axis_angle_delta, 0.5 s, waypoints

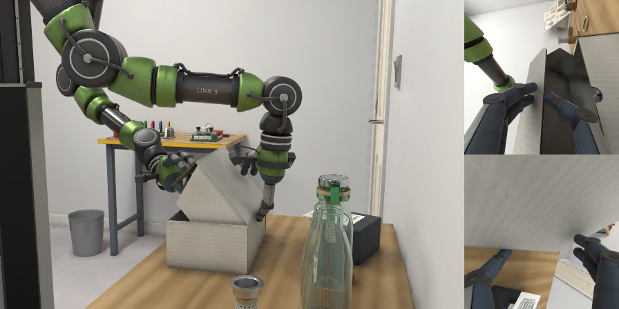R 536 23 128, -40 57 -72, -35 63 69, 98, tips 0 -57 146, 12 58 147, -12 58 147. L 392 4 163, 69 -70 16, 23 0 -97, 8, tips 0 8 143, 12 -15 146, -12 -18 149. Base. Camera 736 -912 362, -26 95 -16, 97 26 0

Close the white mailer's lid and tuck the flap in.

right position: -0.2 0.1 -0.2; rotation: 0.36 0.87 -0.34 1.2; gripper: 9.5; thumb: 0.0 0.3 0.0; index: 0.0 0.0 0.0; middle: 0.0 0.0 0.0
left position: 0.2 -0.1 0.0; rotation: -0.47 0.82 -0.33 0.5; gripper: 3.8; thumb: 0.0 1.8 0.3; index: 0.0 -1.1 0.1; middle: 0.0 -1.2 -0.4
base: 0.0 0.0 0.0
